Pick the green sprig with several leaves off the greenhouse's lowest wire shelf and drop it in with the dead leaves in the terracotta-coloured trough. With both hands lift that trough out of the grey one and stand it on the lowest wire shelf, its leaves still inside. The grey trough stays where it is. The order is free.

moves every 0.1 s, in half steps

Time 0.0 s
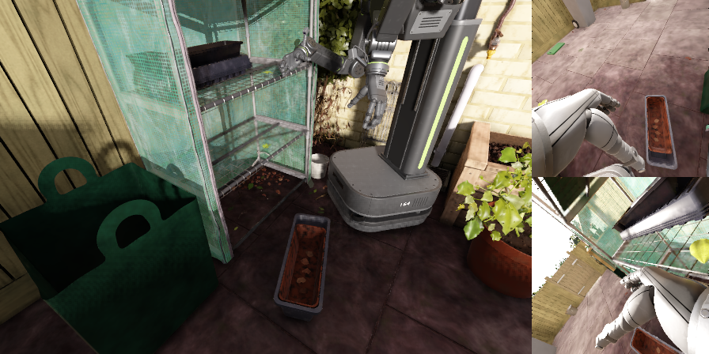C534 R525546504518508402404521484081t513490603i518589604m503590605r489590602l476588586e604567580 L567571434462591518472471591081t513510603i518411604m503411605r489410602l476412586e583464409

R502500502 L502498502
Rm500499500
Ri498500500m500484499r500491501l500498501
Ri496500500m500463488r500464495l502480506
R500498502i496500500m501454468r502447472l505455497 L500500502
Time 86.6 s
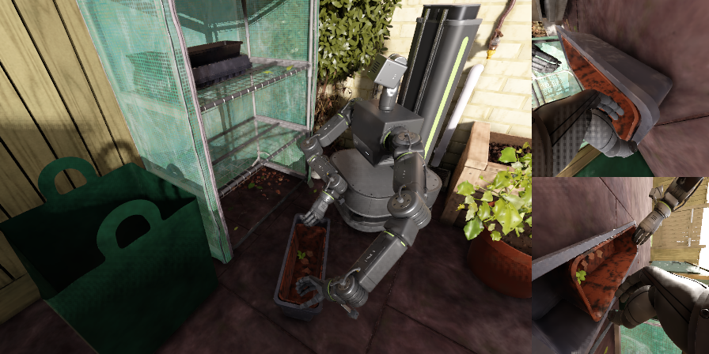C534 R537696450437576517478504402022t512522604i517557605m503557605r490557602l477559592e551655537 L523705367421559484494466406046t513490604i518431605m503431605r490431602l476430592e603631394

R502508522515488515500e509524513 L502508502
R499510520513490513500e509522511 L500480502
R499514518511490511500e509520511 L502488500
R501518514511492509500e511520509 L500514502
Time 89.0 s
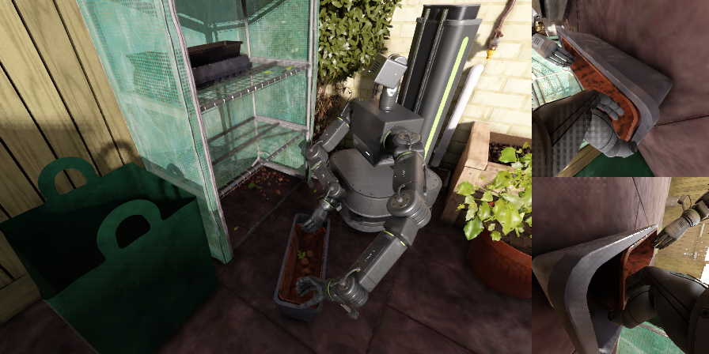C534 R537709454429568520485512402022t512522604i517557605m503557605r490557602l477559592e559667541 L523705367421559484494466406046t513490604i518431605m503431605r490431602l476430592e602631394

L500508502
L500480502
L502488502
L502514500
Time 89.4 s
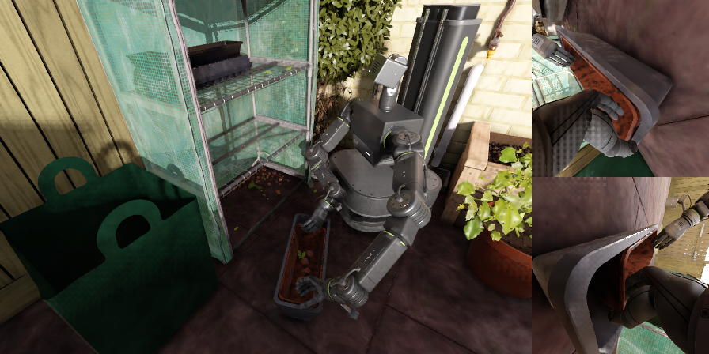C534 R537709454429568520485512402022t512522604i517557605m503557605r490557602l477559592e559667541 L523705367421559484494466406046t513490604i518431605m503431605r490431602l476430592e602631394

L500508502
L500476502
L502460502
hold
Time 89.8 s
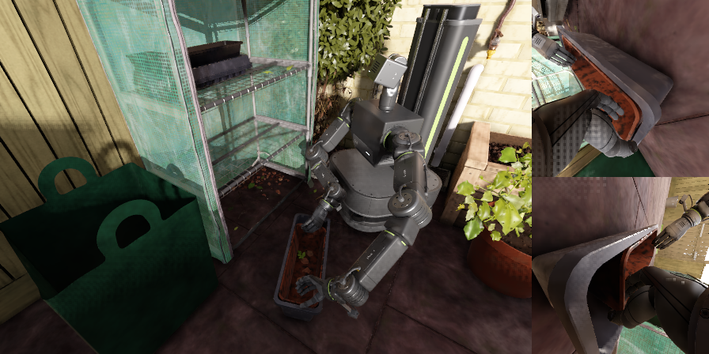C534 R537709454429568520485512402022t512522604i517557605m503557605r490557602l477559592e559667541 L523703367421559484494466406046t513490604i518431605m503431605r490431602l476430592e603630394

hold
L500494500
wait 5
L500496500
hold
hold
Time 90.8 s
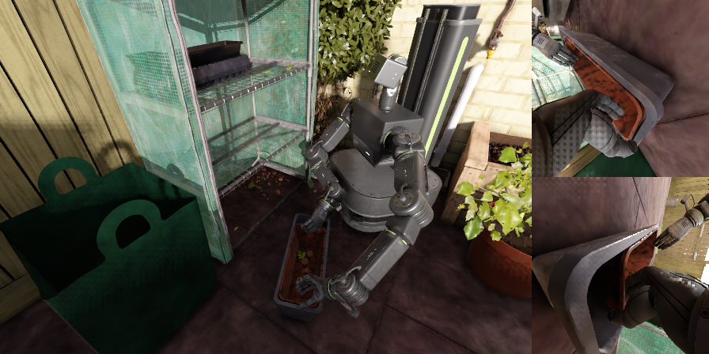C534 R537709454429568520485512402022t512522604i517557605m503557605r490557602l477559592e559667541 L523702367421559484494466406046t513490604i518431605m503431605r490431602l476430592e604629393

hold
R500500500t500503500i500498500m500497500r500497500l500497500 L500502500
Rt500505500i500496500m500495500r500495500l500495500 L500508500
Rt500505500m500495500r500495500l500494500 L500512500
Rt500505500i500496500m500495500r500495500l500494500 L500514502
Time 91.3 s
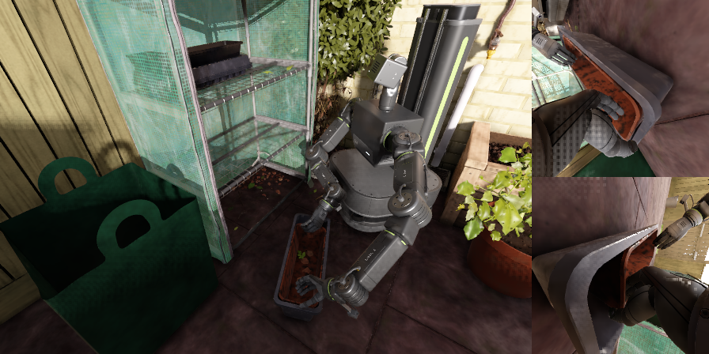C534 R537709454429568520485512402014t512526604i517554605m503552605r490553602l476554592e559667541 L523703367421559484494466406046t513490604i518431605m503431605r490431602l476430592e603630394

Rt500504500i500496500m500495500r500495500l500494500 L500512502
Rt500504500i500496500m500495500r500495500l500494500 L500512502
Rt500504500i500496500m500495500r500495500l501494500 L500508502
Rt500505500i500501500m500494500r500495500l501495500 L502508502
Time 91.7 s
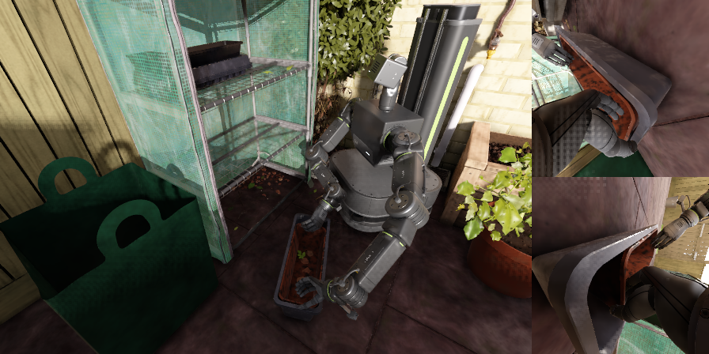C534 R537709454429568519485512402005t513531605i517550605m503547606r490547602l476547592e559667541 L523706367421559484494466406046t513490604i518431605m503431605r490431602l476430592e602632395

Rt500505500m500499500r500495500 L502504500
Rm500501499 L502502500
R500496500t501507497i500495499m500496498r500497500l500499500
R500492500t501514494i500490497m500493497
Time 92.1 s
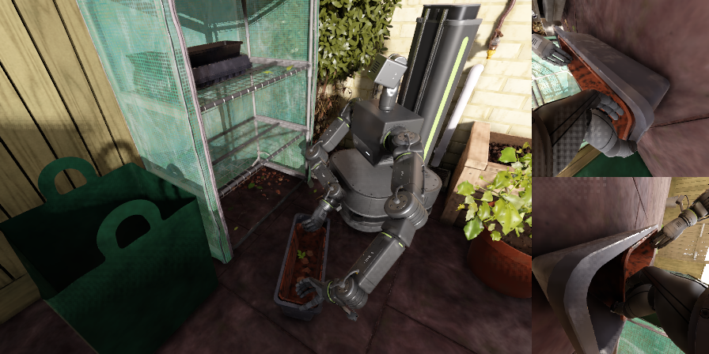C534 R537709454429568520485512402002t513534605i517550605m503546606r490542603l477544592e559667541 L523706367421559484494466406046t513490604i518431605m503431605r490431602l476430592e601633395

R500488500 L500498502
R502486500m501493497r500499499
R502488500m501494497r500497498
R500488500t500512495
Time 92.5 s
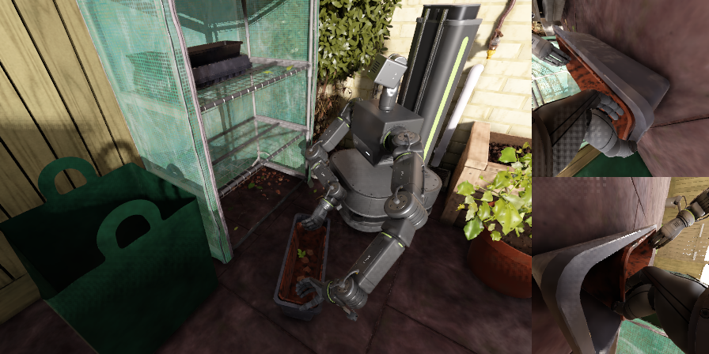C534 R537707454429568519485512402000t514535604i518548605m503545606r489541602l477543592e559667541 L523707367421559484494466406046t513490604i518431605m503431605r490431602l476430592e601633395

hold
hold
hold
hold
R502498506
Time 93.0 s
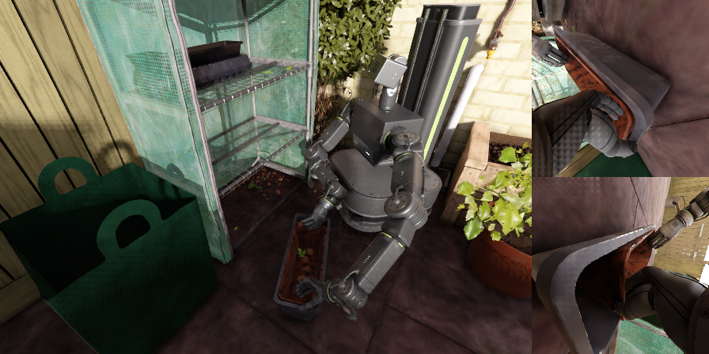C534 R537706454429568519485512402000t514535604i518548605m503545605r489540601l477543592e558667541 L523707367421559484494466406046t513490604i518431605m503431605r490431602l476430592e601633395

R505498510t499513494r501499500 L500500500
R505500520
R508500526
R508498530t499514494i499492497m501493497e490500525 L502500502
